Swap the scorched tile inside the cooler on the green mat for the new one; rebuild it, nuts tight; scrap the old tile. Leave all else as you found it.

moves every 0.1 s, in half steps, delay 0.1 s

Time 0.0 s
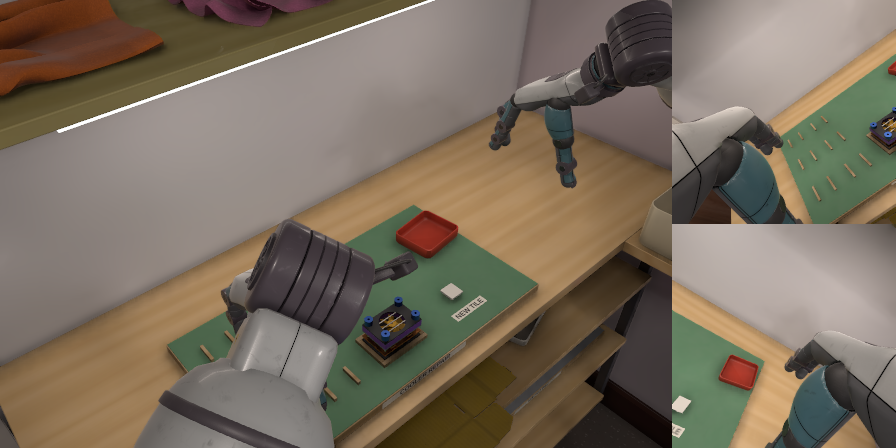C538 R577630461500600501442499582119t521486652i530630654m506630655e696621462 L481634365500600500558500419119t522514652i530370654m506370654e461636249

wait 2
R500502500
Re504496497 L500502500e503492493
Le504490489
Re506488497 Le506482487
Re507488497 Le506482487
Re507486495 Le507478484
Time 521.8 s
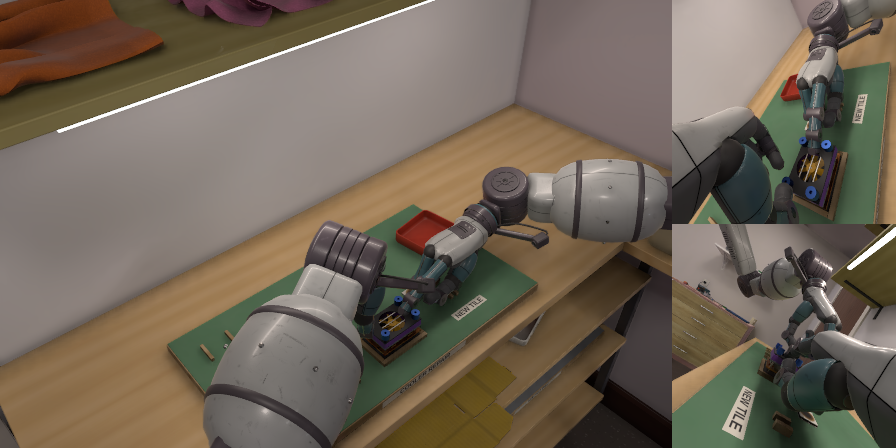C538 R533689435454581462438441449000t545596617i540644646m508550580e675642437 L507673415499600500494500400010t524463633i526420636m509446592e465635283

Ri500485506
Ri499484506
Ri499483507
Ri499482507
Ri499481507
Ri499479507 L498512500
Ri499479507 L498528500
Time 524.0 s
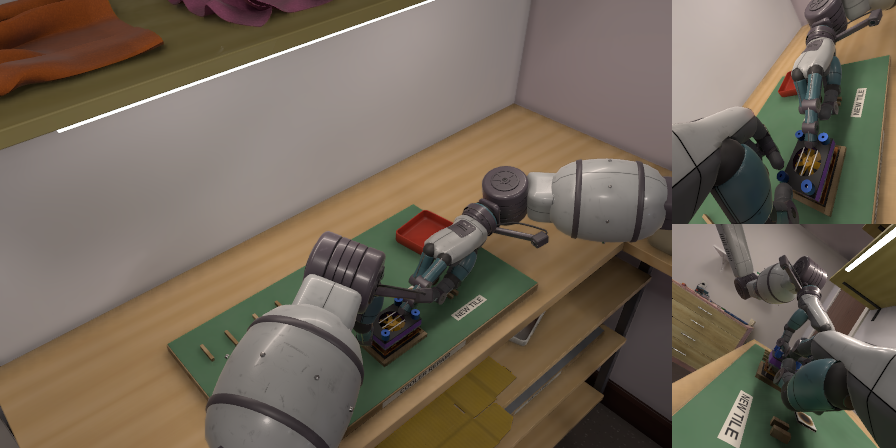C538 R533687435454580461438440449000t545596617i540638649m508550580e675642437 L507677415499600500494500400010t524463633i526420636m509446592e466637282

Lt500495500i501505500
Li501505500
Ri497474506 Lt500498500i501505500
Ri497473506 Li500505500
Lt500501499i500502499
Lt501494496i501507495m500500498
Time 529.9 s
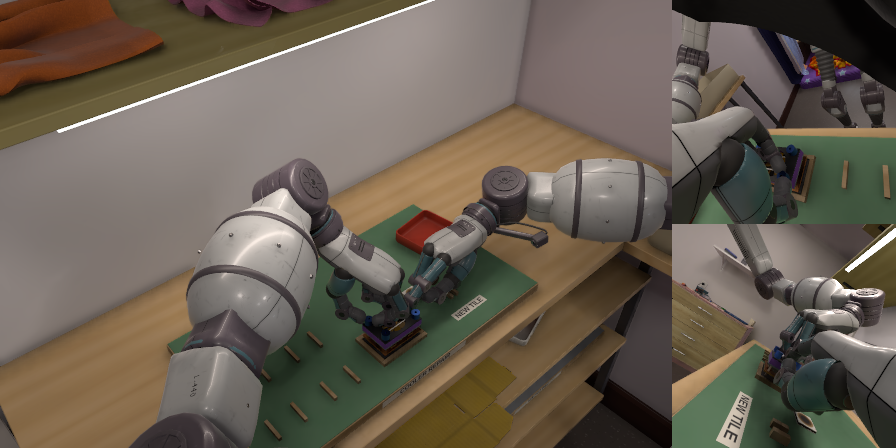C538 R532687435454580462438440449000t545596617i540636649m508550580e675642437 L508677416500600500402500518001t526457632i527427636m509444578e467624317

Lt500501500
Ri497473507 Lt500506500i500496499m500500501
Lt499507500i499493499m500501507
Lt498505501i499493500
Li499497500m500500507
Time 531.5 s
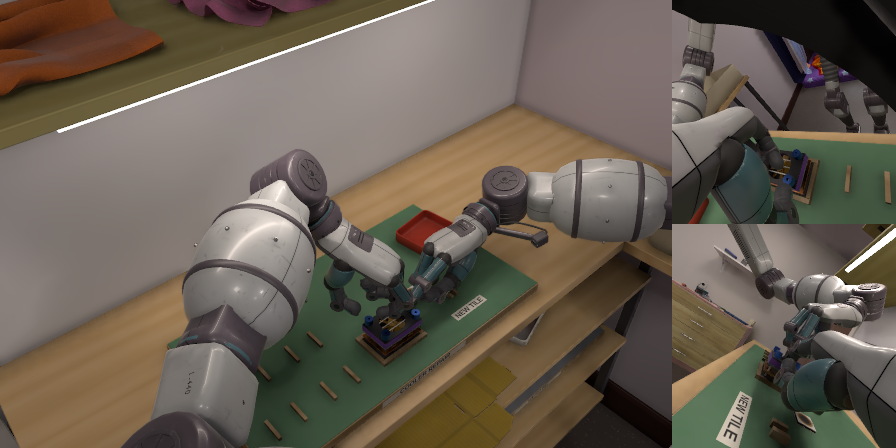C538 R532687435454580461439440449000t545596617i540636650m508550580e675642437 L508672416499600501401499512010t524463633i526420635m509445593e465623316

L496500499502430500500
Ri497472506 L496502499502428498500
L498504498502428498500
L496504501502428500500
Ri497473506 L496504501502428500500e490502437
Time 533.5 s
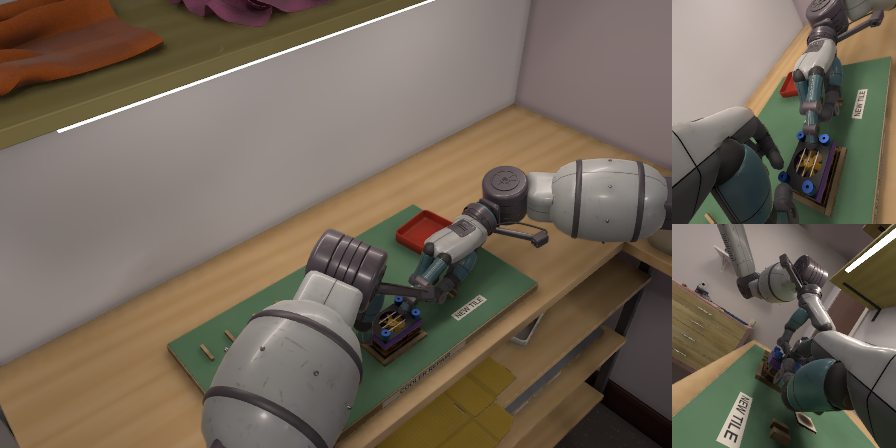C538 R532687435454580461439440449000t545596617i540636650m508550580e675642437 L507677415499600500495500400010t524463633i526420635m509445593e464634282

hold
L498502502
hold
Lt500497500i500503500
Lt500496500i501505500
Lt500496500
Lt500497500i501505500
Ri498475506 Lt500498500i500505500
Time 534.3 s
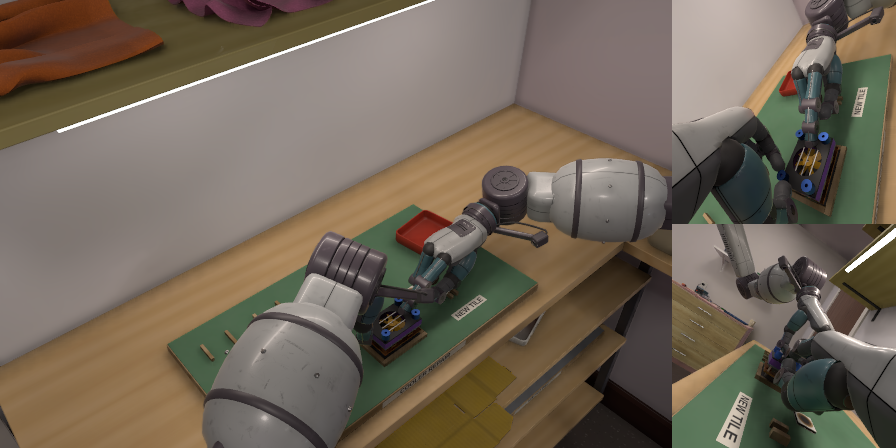C538 R532687435454580461439440449000t545596617i540636650m508550580e675642437 L507677415499600501495501400004t524460633i527424635m509445593e465634282

Lt500497500i500505500
Lt500497500i500499500
Lt500496500i500499500
Lt501498498i501504498
Lt501491495i502512495m500500497
Lt502486492i503518491m500501496
Ri497475506 Lt502484491i503518490
Li504518490m500500496
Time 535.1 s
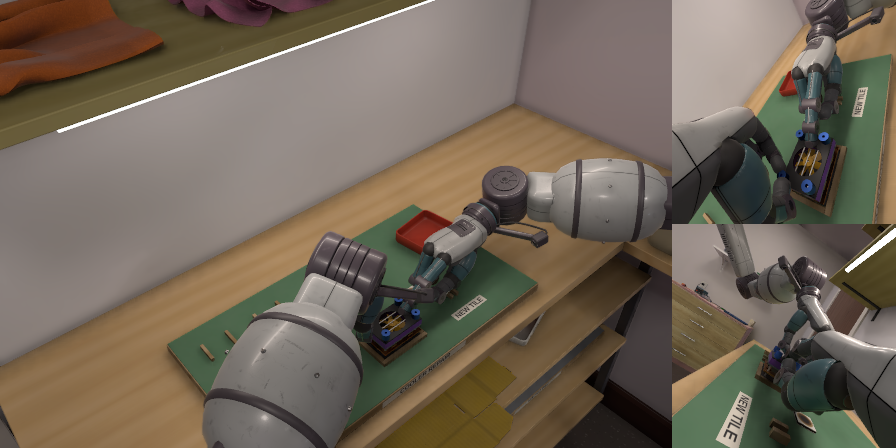C538 R532687435454580461438440449000t545596617i541636650m508550580e675642437 L507677415499600501495501400000t524456633i527429635m509446590e465634282

Lt502483492m500500496
Lt502484492m500500496
Lm500500496
hold
L498502500500504498500m500500496
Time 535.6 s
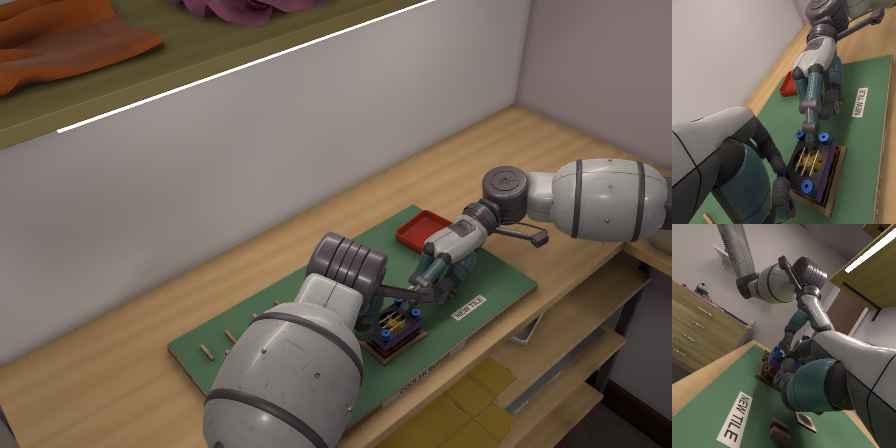C538 R532687435454580461439440449000t545596617i540636650m508550580e675642437 L507677415499600501495501400000t524456632i527429636m509446584e465634282

L498502502500522498500
L499502504498540500500m500499497
Ri497475505 L499502504498552500500
L501502504500554500500
L501502504500556498500
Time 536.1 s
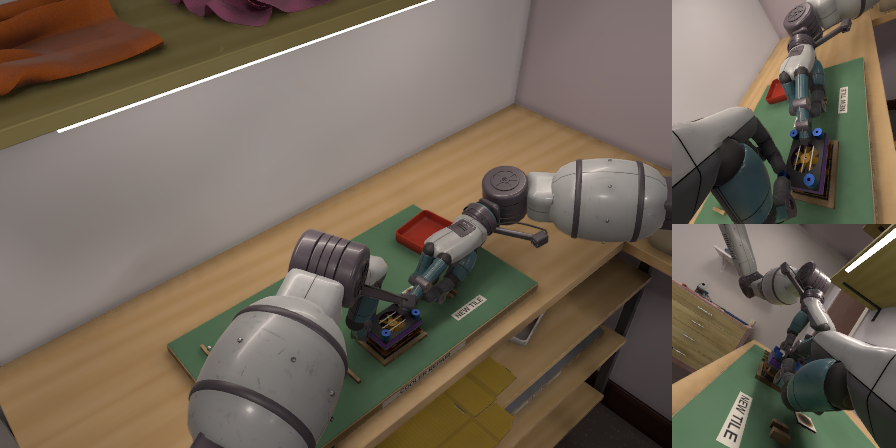C538 R532687435454580461439440449000t545596617i540636650m508550580e675642437 L507677415499600501472500404000t525456633i527429636m509445580e462630283

L501502504500552498500
Ri497474506 L500502502498534500500e492484520
L500502502
hold
Ri498473507
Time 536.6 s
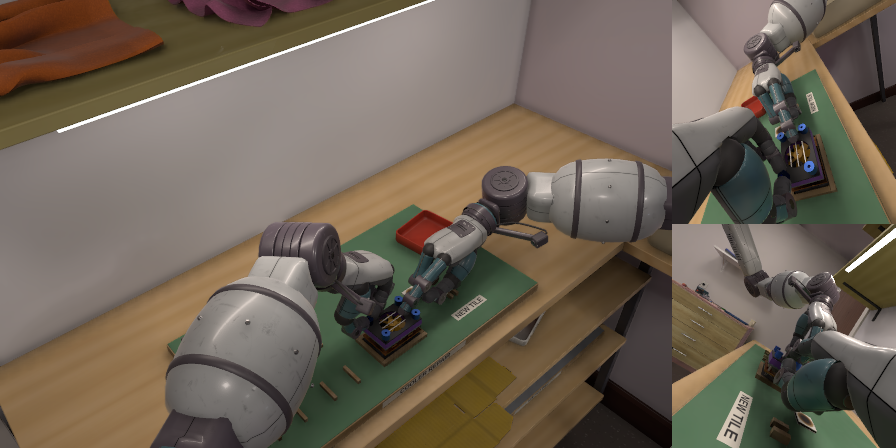C538 R532687435454580461439440449000t545596617i540636649m508550580e675642437 L507677416499600501442500419000t526456633i527429636m509445580e460626288

hold
L500502502500512500500
L502502502500532500500
L502502502500548500500
L502502502498554500500
L502502502498554500500
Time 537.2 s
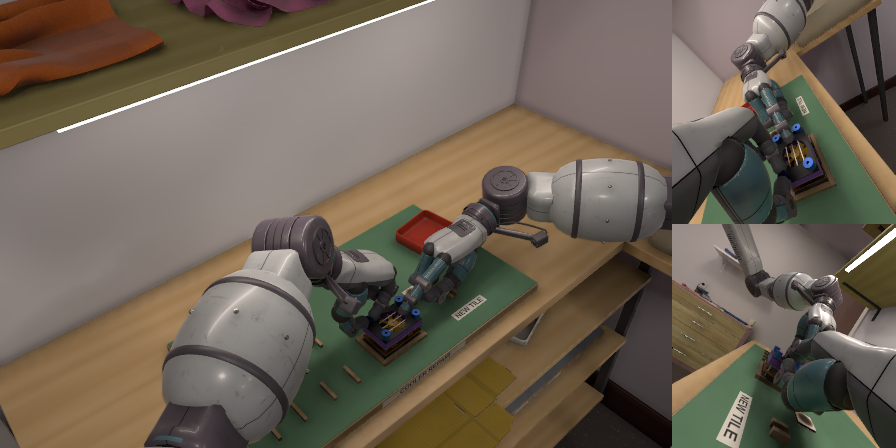C538 R532687435454580461438440449000t545596617i541636649m508550580e675642437 L507677416499600501428500430000t525456633i527429636m509445580e460626291

Ri496473507 L502502502498554500500t500486493i503517489m500499499
L502502500498544500500t500484492i504519488
L502502500498524500500i503519488
hold
Ri497472506
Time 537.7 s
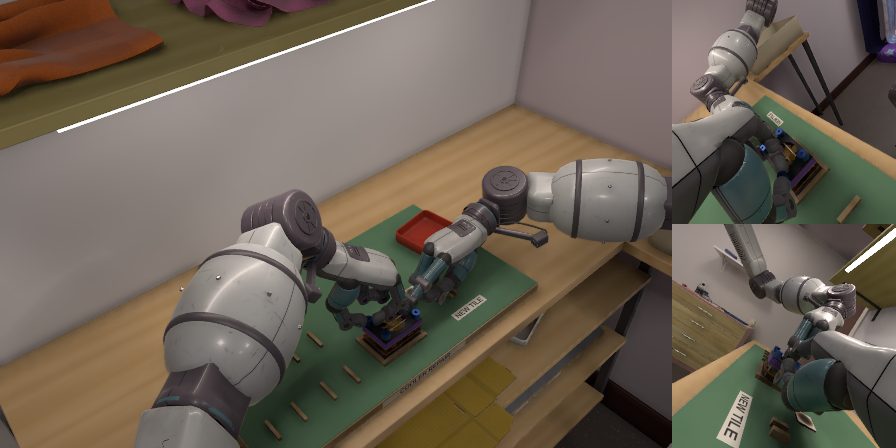C538 R533687435454580461439440449000t545596617i540637650m508550580e675642437 L508677416500600501407500462000t525456632i529429636m509444579e462625300

hold
L498502502500504500500
L499502504500522500500
L499502504500540500500e506488544
L501502506498552500500
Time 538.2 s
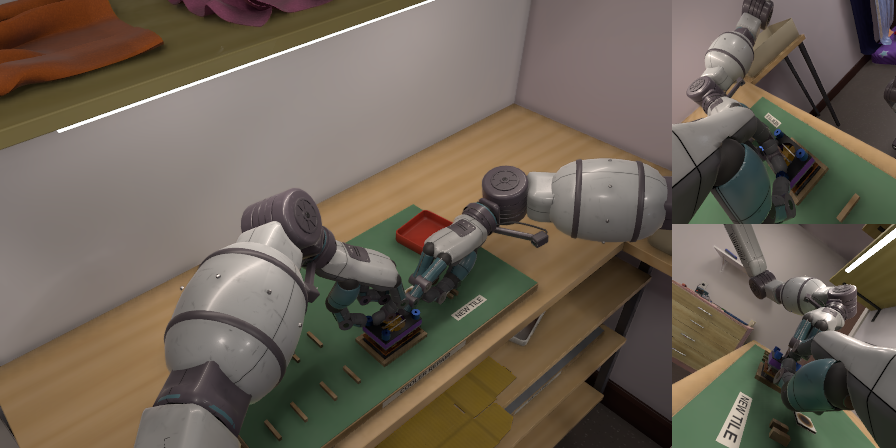C538 R532687435454580461439440449000t545596617i540636650m508550580e675642437 L508677416500600501406500467000t524455632i528429636m509444579e462625302

L501502504498554500500
L500502502498554500500
Ri497474506 L500502502498552500500
L500502502498534500500
L500502500500516500500
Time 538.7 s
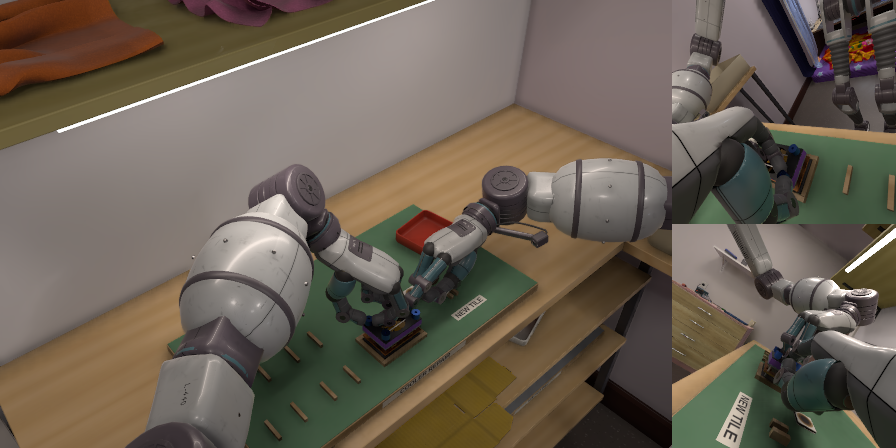C538 R532687435454580461439440449000t545596617i540636650m508550580e675642437 L508677416500600501401500511000t528456633i528429636m509444579e465622315

L498502500500504500500
hold
L498502500
Lt498492497i501510495
Lt500499500i500501500
Lt500501500i500499500
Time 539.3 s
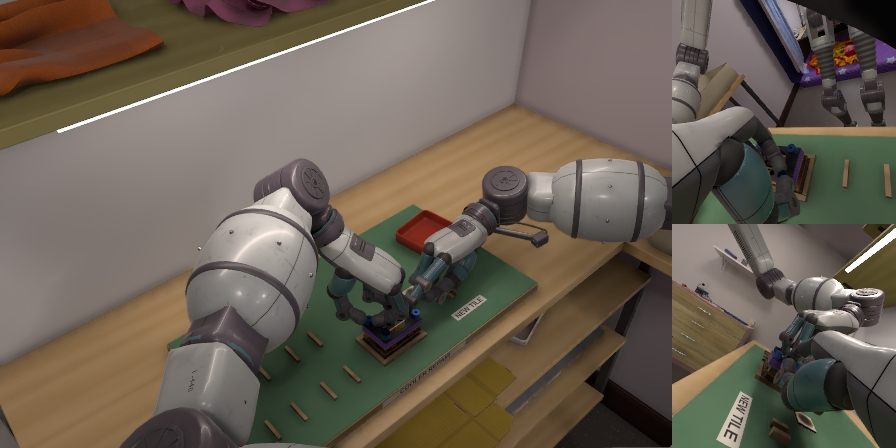C538 R532687435454580461439440449000t545596617i540636650m508550580e675642437 L509677416499600501402499518000t529456633i527429636m509444579e466622317

hold
Lt499501499i501500499
Lt499501499i500500499
Lt499506500i500496499m500500501
Ri498474505 Lt497509501i499492499m500501506
Lt496507501i499492499m500500507
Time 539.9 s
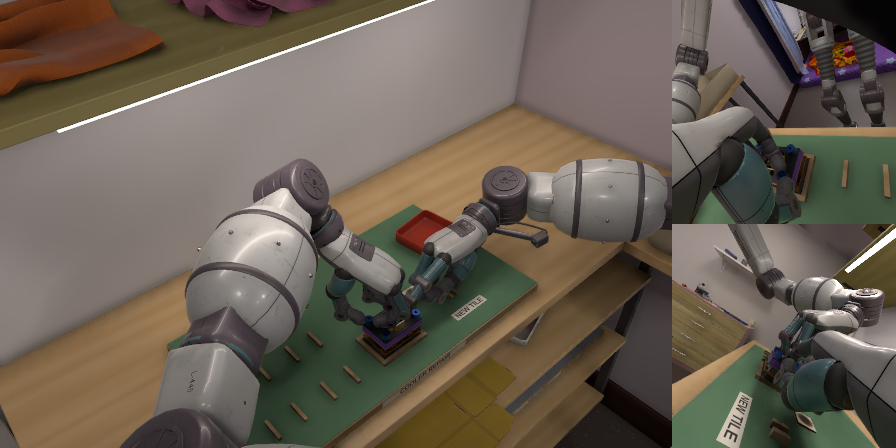C538 R532687435454580461439440449000t545596617i540636650m508550580e675642437 L508677416500600501402499518003t529459632i527425636m509444579e466622317

Lt497502501i499496500m500500507
Lt498499500i499500500m500500507
Lm500501506
Ri497473506 Lm500501505
Li500501500
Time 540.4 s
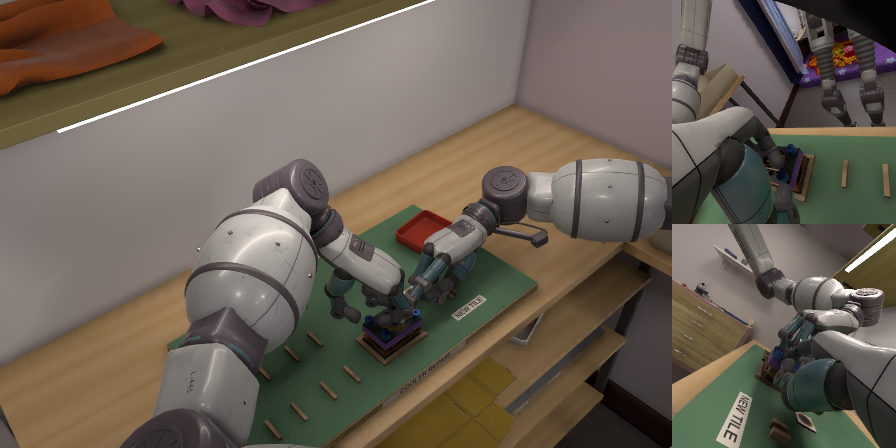C538 R532687435454580461438440449000t545596617i540636649m508550580e675642437 L508677416500600501402499518012t525464633i526419635m509445590e466622317

hold
L498498502
Ri497473507 L500484500
L500470500500496500500
L502472498500478500500m500500501e483488475
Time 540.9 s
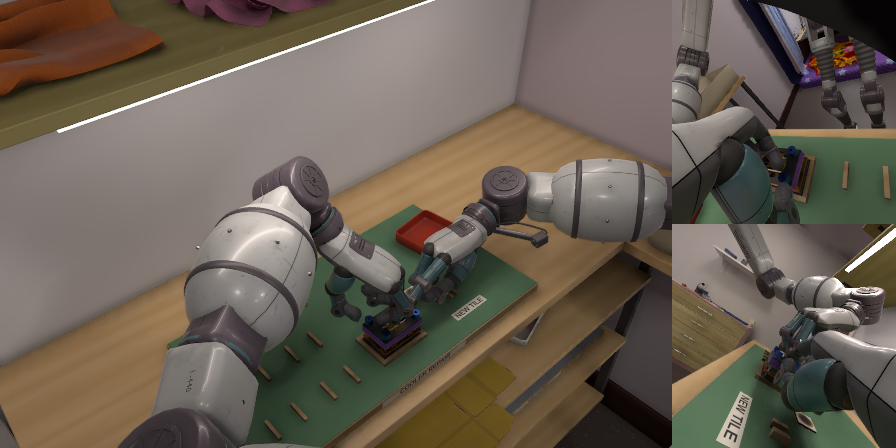C538 R532687435454580461439440449000t545596617i540636649m508550580e675642437 L509675416500600501402499518010t525464633i526420635m509445592e466622317

L503484493500456500500
L502496489500438498500
L504500489500430498500
L504504489500428498500
L504506491502428500500e484506420
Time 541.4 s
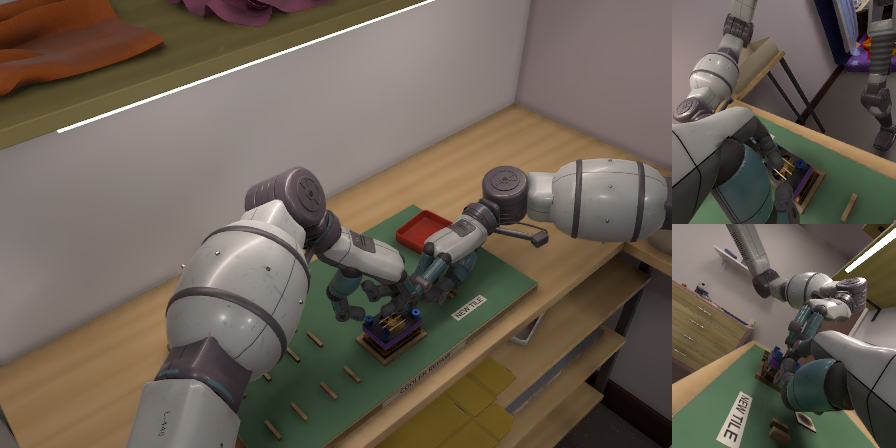C538 R532687435454580461439440449000t545596617i540636650m508550580e675642437 L510671414499600500403499474010t525464633i526420635m509446593e461622305

L504506489502428500500e487502421
L504504489502428500500e489502425
L506506487502428498500e495506432
L506506489502428498500
L506506489502428500500
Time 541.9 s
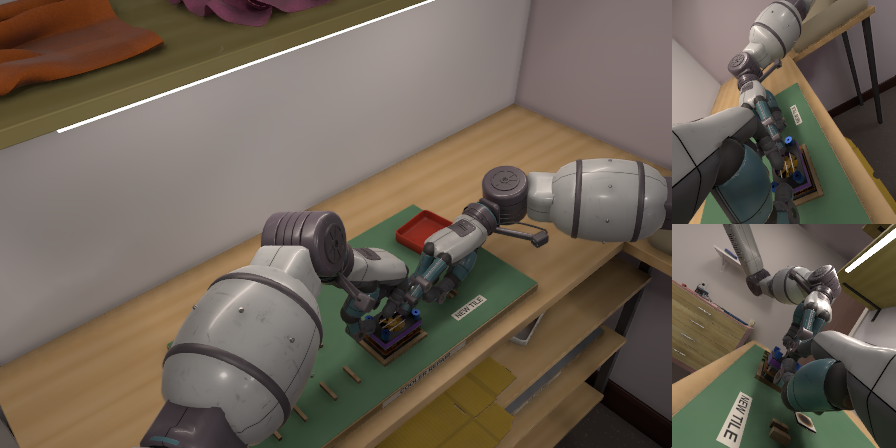C538 R532687435454580461439440449000t545596617i540636650m508550580e675642437 L511672410499600500436499423010t525464633i526420635m509446593e459623288

L506506489502428500500
Ri498473506 L506506489502428500500
L506506491502432500500
L503504495502454502500
L500504500500480502500
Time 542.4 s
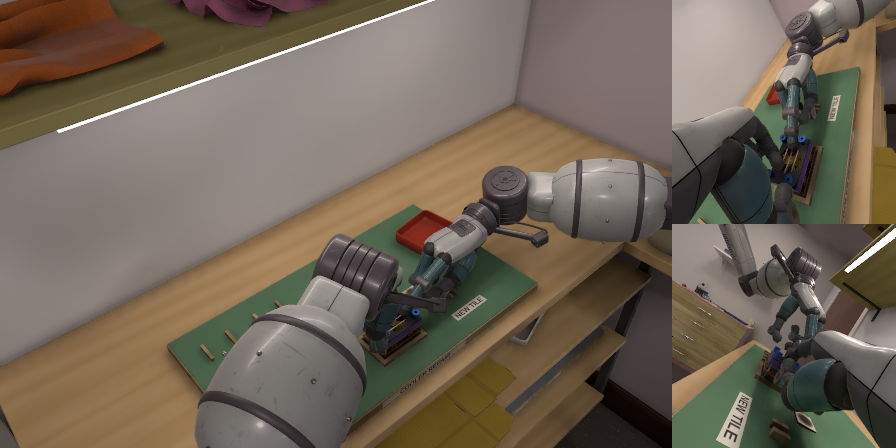C538 R532687435454580461439440449000t545596617i540636650m508550580e675642437 L513673407500600500490501400010t525464633i526420635m509446593e461629278

L498502502
hold
hold
L498518502
Ri497474505 L498530502
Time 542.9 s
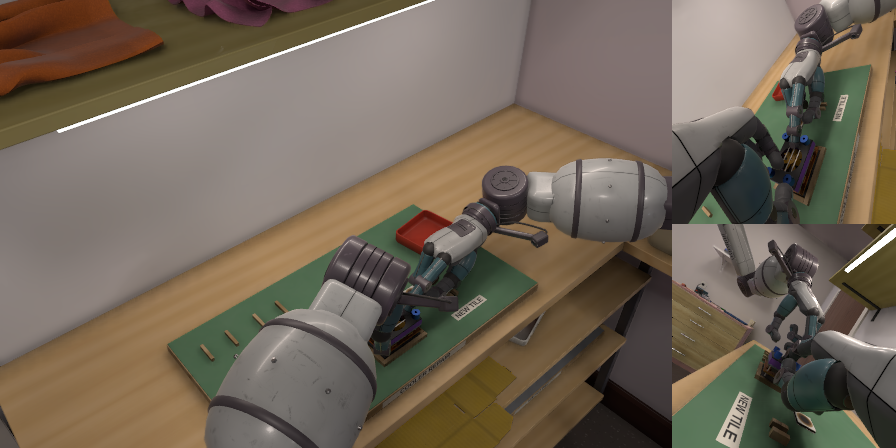C538 R532687435454580461439440449000t545596617i541636650m508550580e675642437 L513673407499600501494501400010t525464633i526420635m509446593e462631278

L500530502
hold
Ri497474506
L498502500
hold
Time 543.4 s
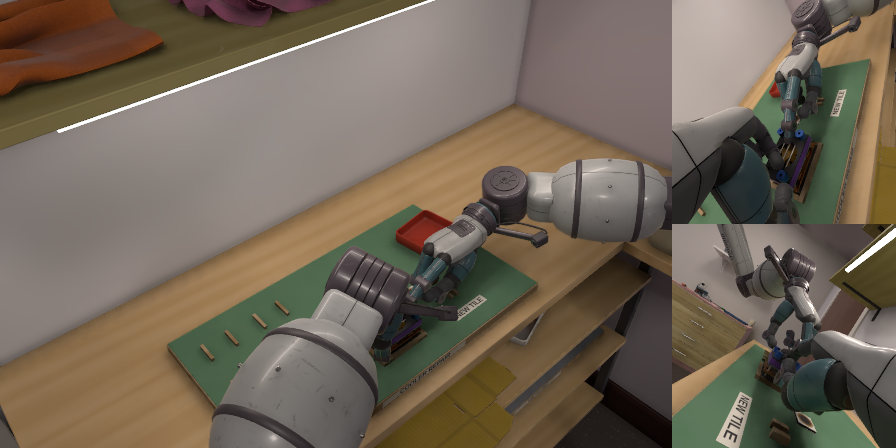C538 R532687435454580461438440449000t545596617i540636649m508550580e675642437 L513677407499600501494501400010t525464633i526420635m509446593e463632278

hold
Lt499499500i500502500
Lt500496500i501505500
Lt500496500
Lt500496500i501505500
Li500505500
Ri497473507 Lt499498500i500505500
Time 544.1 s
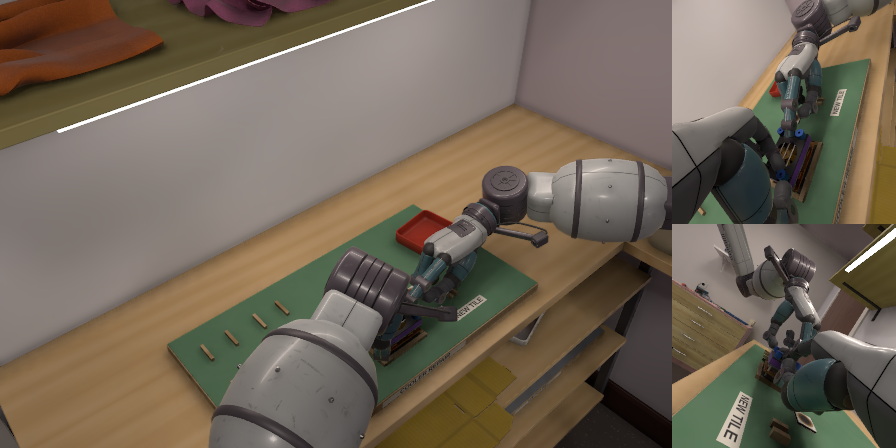C538 R532687435454580461439440449000t545596617i540636649m508550580e675642437 L513677407499600501494501400004t525460633i527425635m509446593e463632277

Lt500497500i500499500
Ri497473507 Lt500496500
Lt500496500
Lt501498498i501505498m500500499
Lt501492495i502512495m500500496
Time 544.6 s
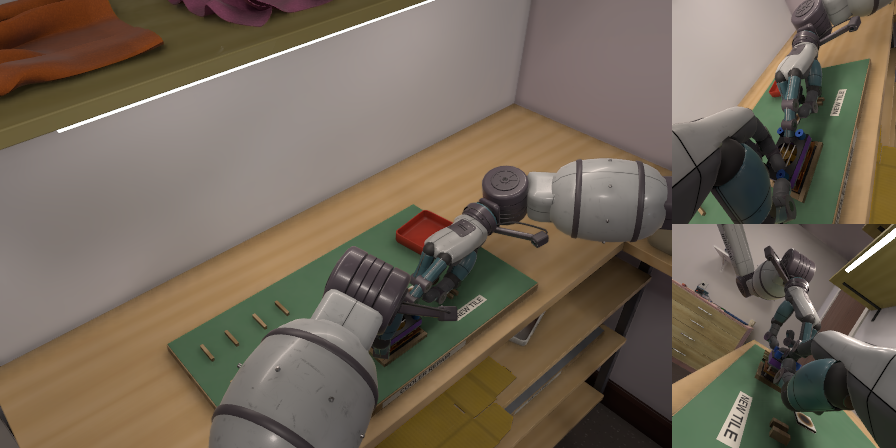C538 R533687435454580461439440449000t545596617i540636650m508550580e675642437 L513677407499600501494500400001t524456634i527425636m509446593e463632277

Lt502486492i503518491
Lt502484491i503518490m500500496
Lt502484492m500500496
Lm500500496
Lm500500496
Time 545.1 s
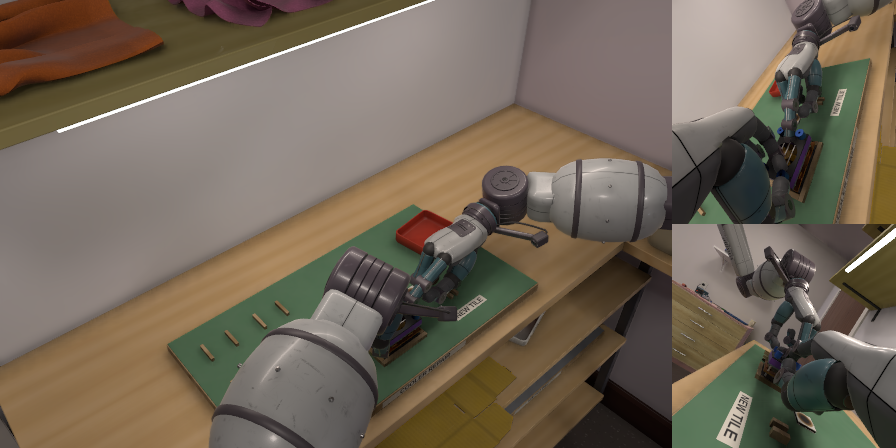C538 R533687435454580461439440449000t545596617i540636650m508550580e675642437 L513677407499600501494501400000t523455632i531429635m509445588e463632277

Ri497473506 Lt504484492m500500496
hold
L498500502500512500500t505484492m500500496
L501500504500532500500
L499500504500548500500
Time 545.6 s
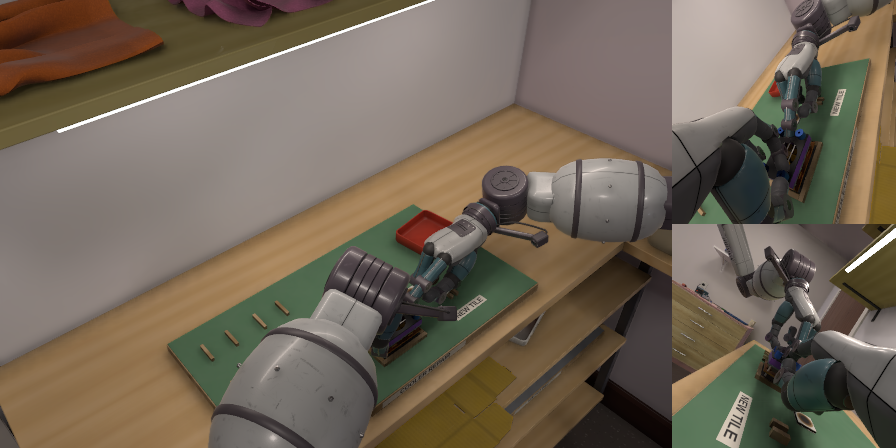C538 R532687435454580461439440449000t545596617i540636650m508550580e675642437 L513677407499600500492500400000t522454632i532429635m509445582e463632278

L499500504500554498500t506484491m500499498
L501500504500554498500
L501500504500554498500
L501500504502544498500e490478520
hold
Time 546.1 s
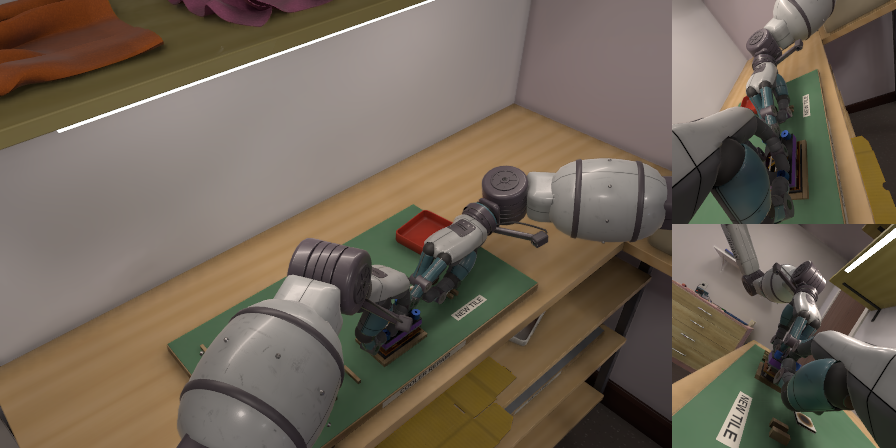C538 R532687435454580461439440449000t545596617i540636650m508550580e675642437 L513677408499600500450500413000t523455632i532429635m509444579e459625281

L500500502500506500500
hold
hold
L500500502500520500500t506484491i498517490
L502500502500542500500
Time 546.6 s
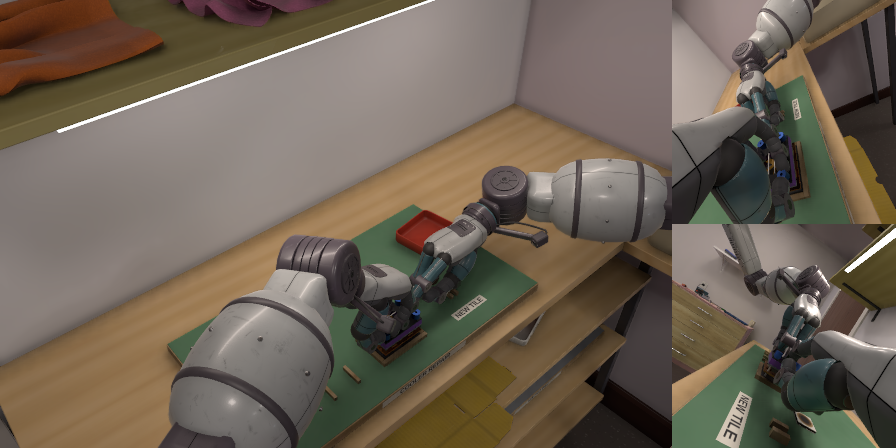C538 R532687435454580461439440449000t545596617i540636650m508550580e675642437 L513677408499600501441500419000t523455632i532429635m509444579e458623283

L502500502500554500500
L502500502500554498500
L502500502498554498500
L502500502498552500500
L500500502498534500500
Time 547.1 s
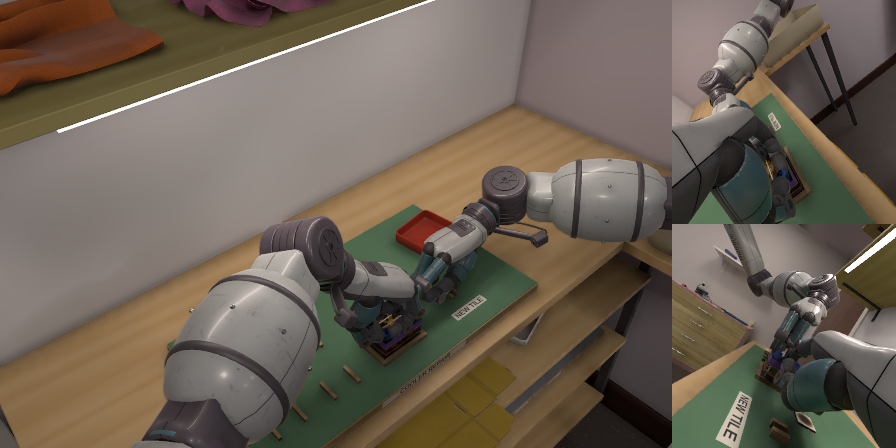C538 R532687435454580461439440449000t545596617i540636650m508550580e675642437 L514677409500600501414500449000t524455632i530429635m509444579e459622291

Ri497474505 L500500500t506483491i500517490
hold
hold
L500500500500520502500
Ri497473506 L502500500500542502500
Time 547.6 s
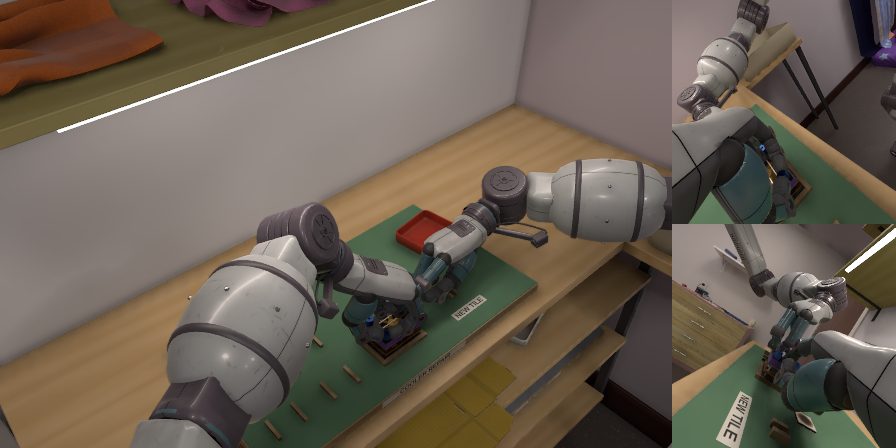C538 R532687435454580461439440449000t545596617i540636649m508550580e675642437 L514677409500600501407500463000t525455633i530429635m509444579e460622295

L502502500498554500500e508490551
L502502500498554500500
Ri496473506 L500500498498554500500
L500500498498550502500
Ri496473507 L500500498498534502500
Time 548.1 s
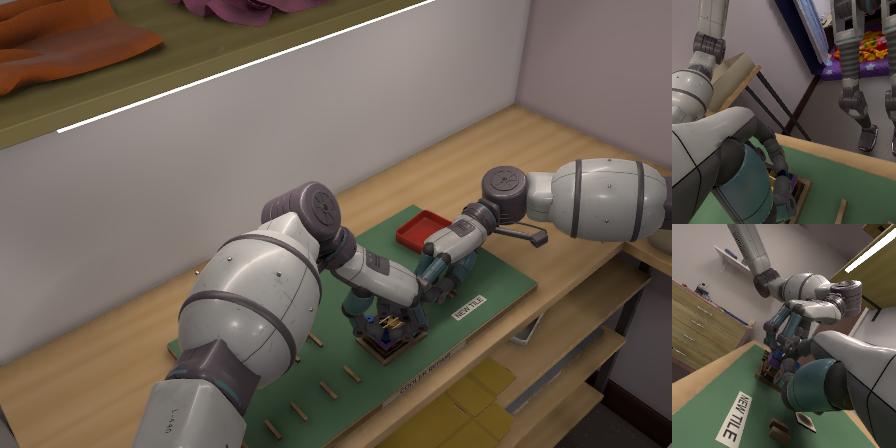C538 R532687435454580461439440449000t545596617i540636649m508550580e675642437 L515677409500600501400500504000t525455633i530429635m509444579e462621307

hold
hold
Ri497472507
hold
Lt503491496i500510495
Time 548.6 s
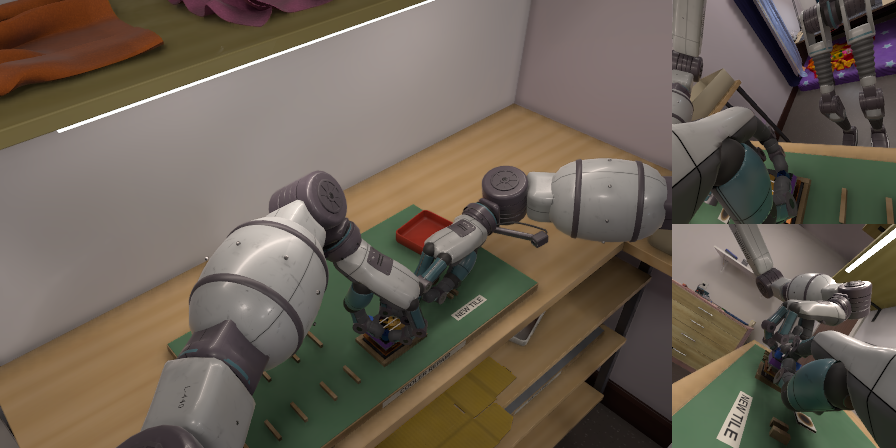C538 R533687435454580461439440449000t545596617i540637650m508550580e675642437 L515677409500600501402500519000t526455633i530429636m509444579e463621312

Lt499500500i500501500
Lt500501500i500499500
hold
Ri497472506 Lt501500499i500499499
Lt501500499
Lt501504500i500495500m500500501
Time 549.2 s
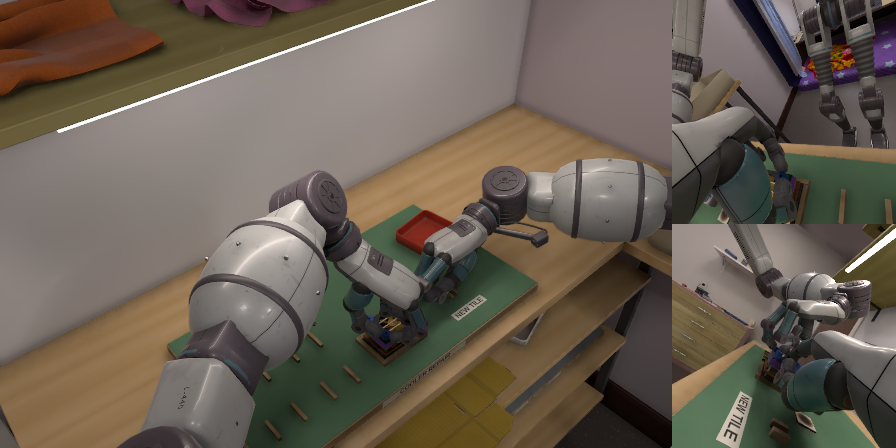C538 R533687435454580461439440449000t545596617i540636650m508550580e675642437 L515677408500600501402500519002t525458633i530427636m509444579e463620311

Lt501508501i499492500m500501506
Lt500507500i497493499m500502509
Ri497473506 Lt499503500i497497500m500502509
Li498500500m500500507
Lt499499500m500499505
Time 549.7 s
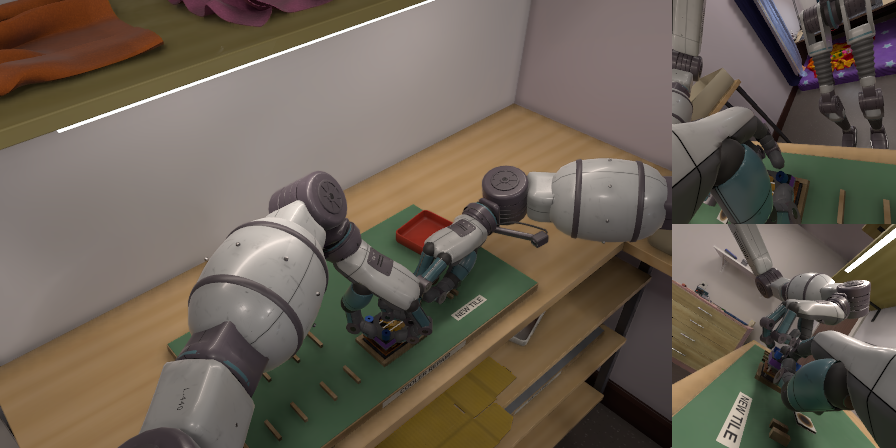C538 R532687435454580461439440449000t545596617i540635650m508550580e675642437 L515677408499600501402499518011t525464633i527419635m509447588e463620311

Ri497474506
hold
Lm500500501
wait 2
L498484502
L498468502500496500500
L496470503500476500500
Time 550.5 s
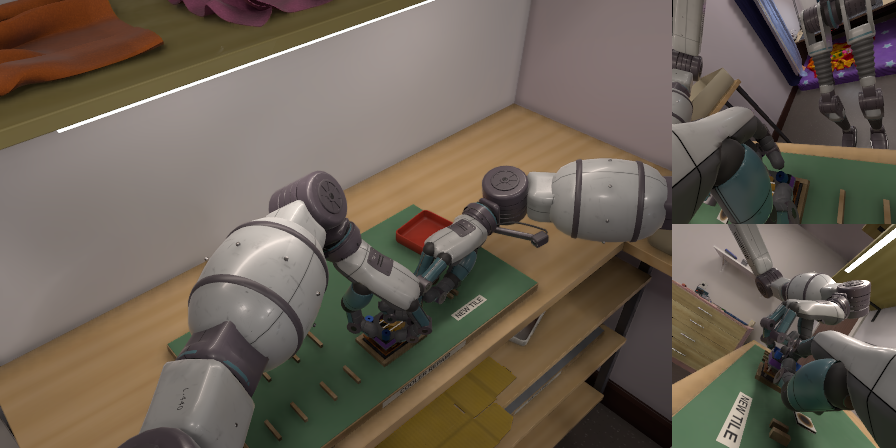C538 R532687435454580461439440449000t545596617i540636650m508550580e675642437 L515676408499600500402499518010t524464633i527420635m509446593e463620311

L496488501500452498500e483496452
Ri498475506 L496500499500436498500
L496502499500430500500
L498502500502430500500
L496504501502428498500
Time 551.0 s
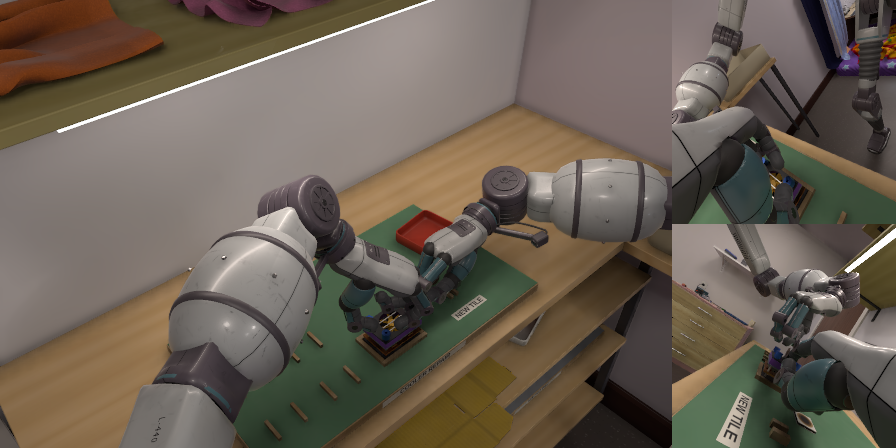C538 R532687435454580461439440449000t545596617i540636650m508550580e675642437 L514672408499600500402499479010t524464633i527420635m509446593e459619300

L496504501502428498500
L496506499502428498500e492498436
Ri497475505 L498504500502430500500
L498506498502428500500
L498508498502428500500
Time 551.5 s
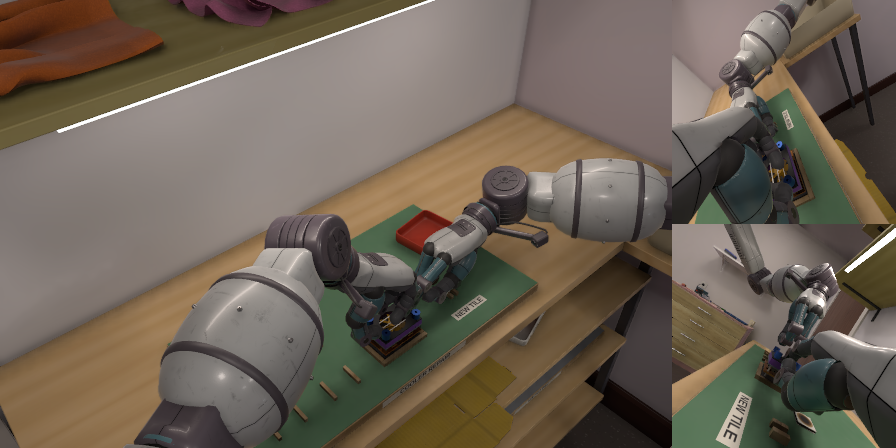C538 R532687435454580461439440449000t545596617i540636650m508550580e675642437 L513672408499600500432499427010t524464633i527420635m509446593e457619285

L496506501502428500500
L496506501502430500500
L498506500502432500500
Ri498474506 L498504502500454502500
L498504502500480502500
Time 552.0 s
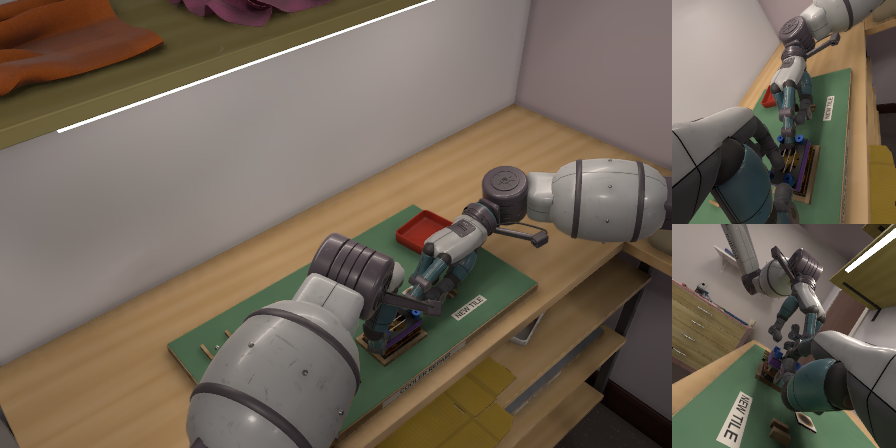C538 R532687435454580461439440449000t545596617i540636649m508550580e675642437 L513673407500600500485500401010t524464633i527420635m509446593e460626278

hold
hold
Ri497474507
hold
hold
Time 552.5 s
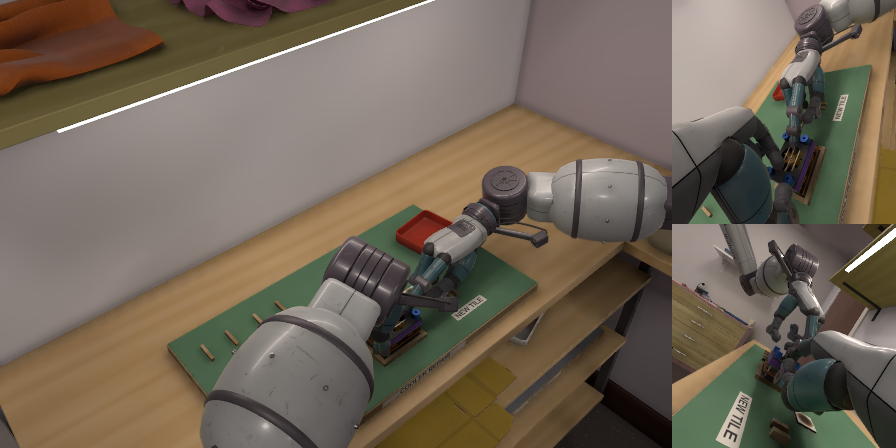C538 R532687435454580461438440449000t545596617i540636649m508550580e675642437 L513673407499600501494501400010t524464633i527420635m509446593e461628278

L500502502
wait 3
L498518502
L498532502
L500528502
hold
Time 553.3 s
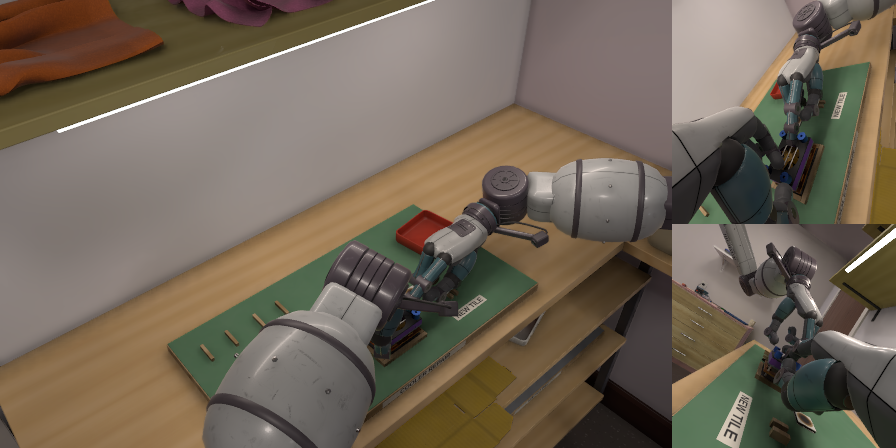C538 R533687435454580461439440449000t545596617i540636650m508550580e675642437 L513676407499600500494500400010t524464633i527420635m509446593e461629278

hold
Ri497474506
hold
Lt500497500i500504500
Lt500496500i500505500
Li500505500
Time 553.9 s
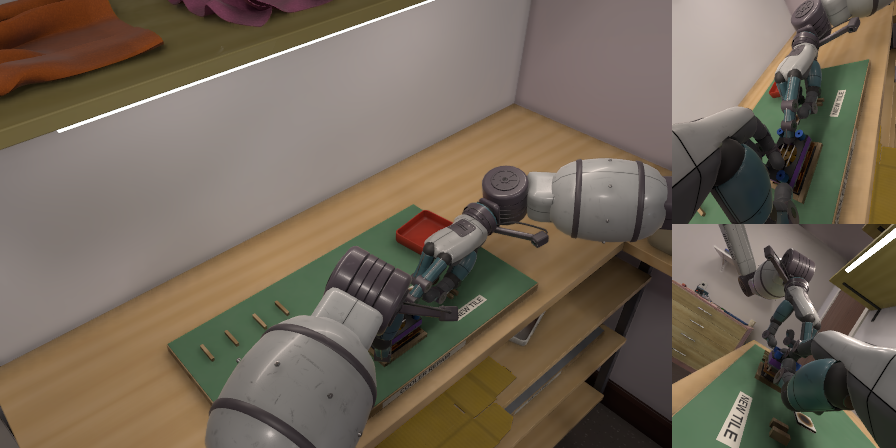C538 R533687435454580461439440449000t545596617i540636650m508550580e675642437 L513677407499600501494501400008t524463633i526422635m509446593e462629278

Lt500497500i501505500
Lt500498500i501505500
Lt500498500i500501500
Lt500497500
L498504500t500496500
Lt500496500
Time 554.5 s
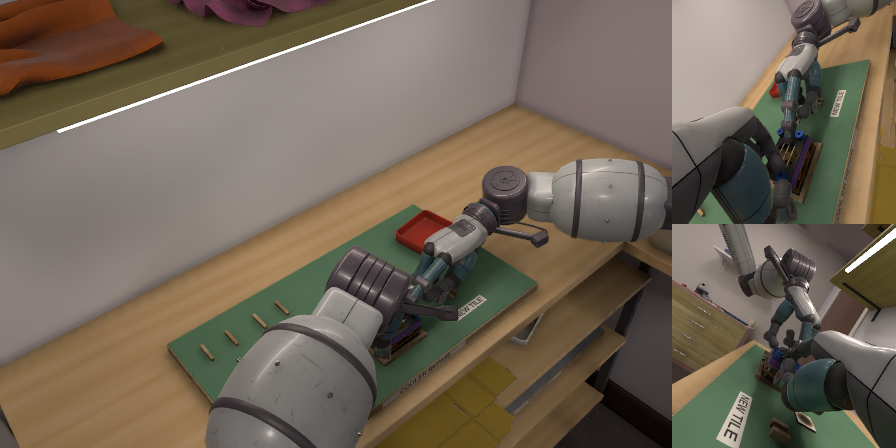C538 R533687435454580461439440449000t545596617i540636650m508550580e675642437 L513677407499600501494501400001t524458633i527426636m509446593e462629278

Ri497474505 Lt500495497i501507497m500500499
Lt501489494i502514493m500501496
Lt502484491i504519490
Lm500500496
Ri497473506 Lt503484492m500500496
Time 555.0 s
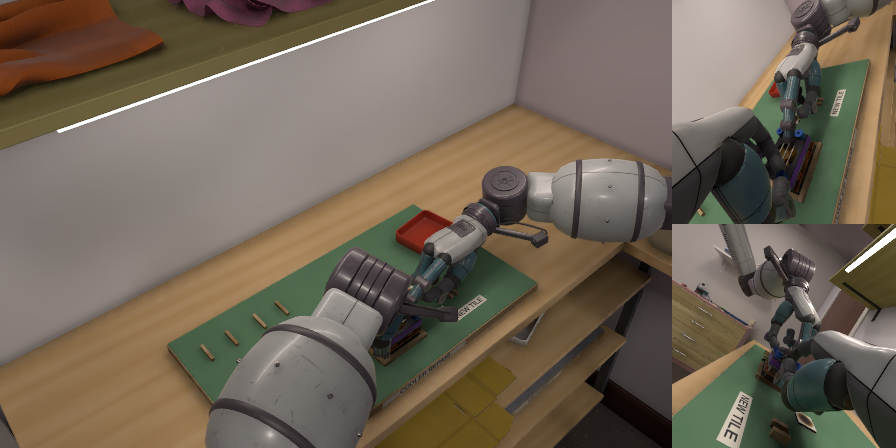C538 R532687435454580461439440449000t545596617i540636649m508550580e675642437 L513677407499600501494501400000t524455632i527428635m509446589e462629278

Lm500500496
Lm500500496
Lm500500496
L498500502500504500500
L498500502500520500500m500500496
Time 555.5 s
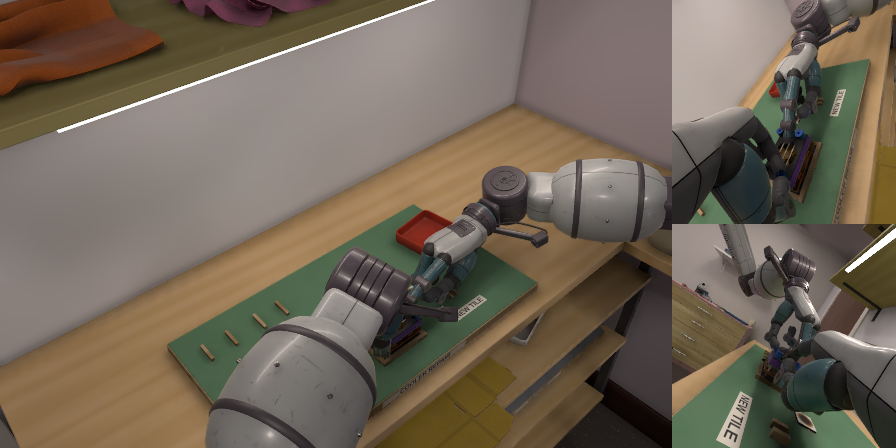C538 R532687435454580461439440449000t545596617i540636649m508550580e675642437 L513677407499600501494501400000t524455632i527428635m509446583e462629278

Ri497473507 L499502504500540500500
L499502504500552498500
L499500504500554498500m500498498
L499500504498554498500
L499500506498550500500e487472527
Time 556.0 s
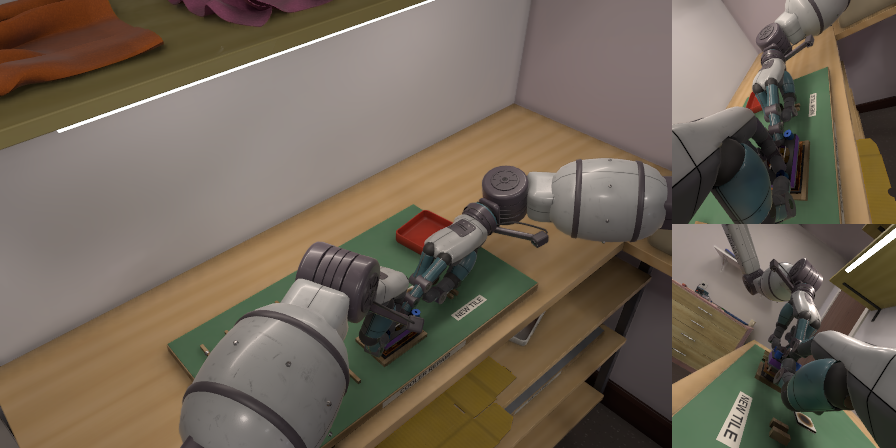C538 R533687435454580461439440449000t545596617i540636650m508550580e675642437 L513677408499600501459501409000t525455632i527428635m509445579e459624279

L499500504500534500500
Ri498473506
hold
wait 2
Ri497473506
hold
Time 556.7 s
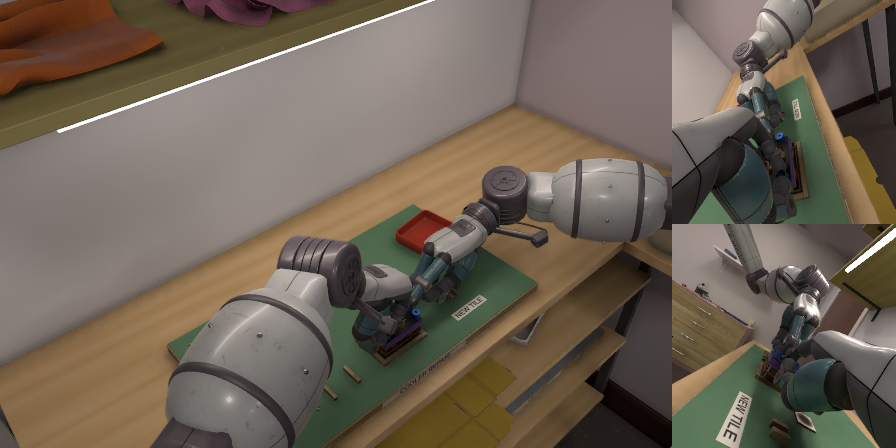C538 R532687435454580461439440449000t545596617i540636650m508550580e675642437 L513677408499600501442500419000t525455633i527428635m509444578e457620283

hold
L498500502500522500500
L501500504498542500500
Ri497474506 L501500504498554500500
L501500504498554498500
L501500504500554498500
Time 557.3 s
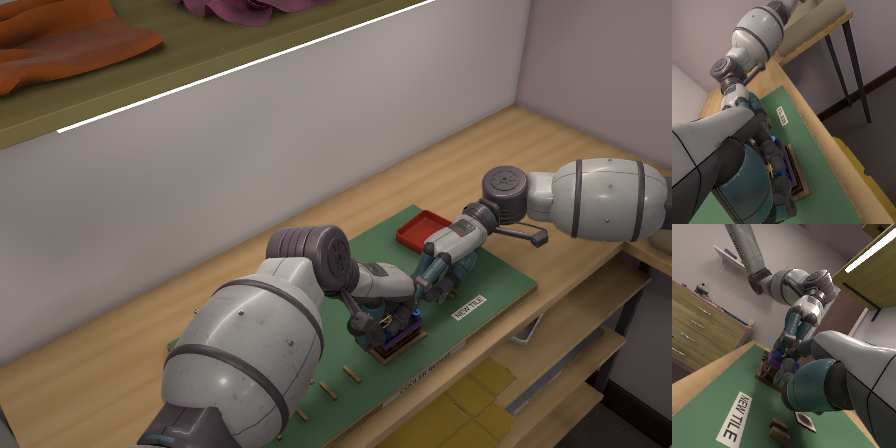C538 R532687435454580461439440449000t545596617i540636650m508550580e675642437 L514677408499600501422500438000t525455633i527428635m509444578e457620287

L501500504500552500500
L501500504500534500500
L500500502498514500500
hold
hold
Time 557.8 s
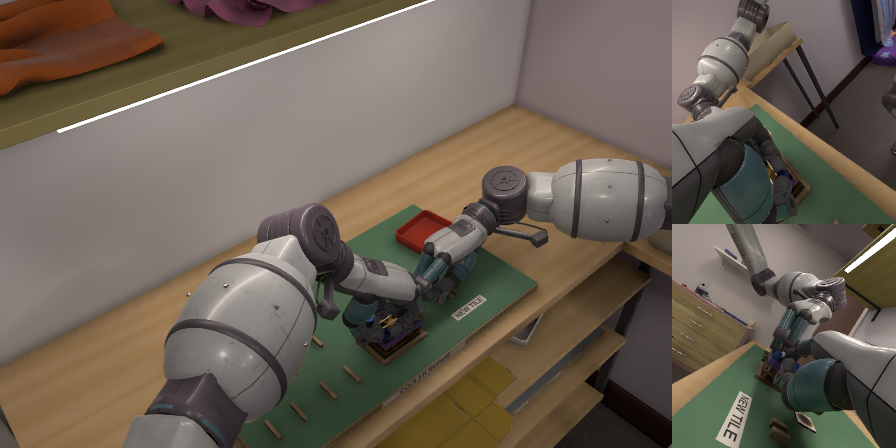C538 R532687435454580461439440449000t545596617i540636650m508550580e675642437 L514677409499600501407500463000t526455633i527428635m509444578e458620295

hold
L500500502500522500500
L500500502500542500500e504492542
L502500502498554500500
L502500502498554500500
